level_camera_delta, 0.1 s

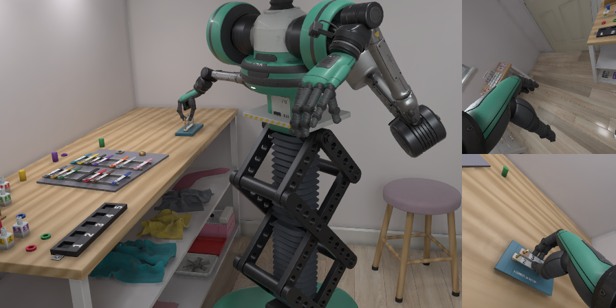R -213 510 2096, -3 100 5, -97 -4 25, 9, tips 16 35 124, 24 58 126, 6 59 125, -10 43 56, -22 42 51. L 158 243 916, 0 100 0, 79 0 62, 96, tips 15 12 123, 21 -106 124, 4 -106 125, -13 -107 122, -28 -104 102. Base. Camera 576, -1 31 95, 100 4 0

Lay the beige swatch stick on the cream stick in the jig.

R500514500506500498491t502518493i498491497m500493497r500500500l500500500 L500500500 B500500500
